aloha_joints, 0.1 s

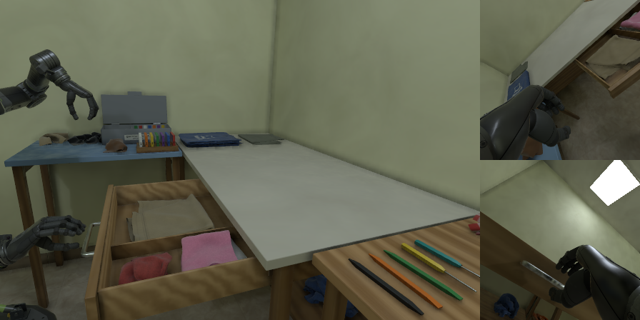R joints 13 49 -70 119 86 78 -68, 394 -176 735, 94 0 -34, 34 0 94, 37, tips 15 21 124, 21 73 126, 4 73 126, -13 73 122, -27 75 109. L joints 117 77 -68 136 90 -92 53, 378 271 1004, 0 0 -100, -100 9 0, 31, tips 15 -24 124, 21 -70 125, 4 -70 126, -12 -70 122, -28 -72 109. Torso joints 171. Base. Camera 549 -936 1139, 36 89 -26, 93 -37 4
[2.047, 1.348, -1.194, 2.367, 1.570, -1.603, 0.931, 0.33, 0.015, -0.024, 0.124, 0.021, -0.070, 0.125, 0.004, -0.070, 0.126, -0.012, -0.070, 0.122, -0.028, -0.072, 0.109, 0.227, 0.853, -1.229, 2.074, 1.501, 1.365, -1.187, 0.39, 0.015, 0.021, 0.124, 0.021, 0.073, 0.126, 0.004, 0.073, 0.126, -0.013, 0.073, 0.122, -0.027, 0.075, 0.109, 0.171, 0.000, 0.000, 0.000]

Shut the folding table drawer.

[2.046, 1.347, -1.194, 2.366, 1.570, -1.603, 0.931, 0.33, 0.015, -0.023, 0.124, 0.021, -0.071, 0.125, 0.004, -0.070, 0.126, -0.012, -0.070, 0.122, -0.028, -0.072, 0.109, 0.235, 0.846, -1.224, 2.063, 1.509, 1.355, -1.183, 0.39, 0.015, 0.021, 0.124, 0.021, 0.073, 0.126, 0.004, 0.073, 0.126, -0.012, 0.073, 0.122, -0.027, 0.075, 0.109, 0.171, 0.000, 0.000, 0.000]
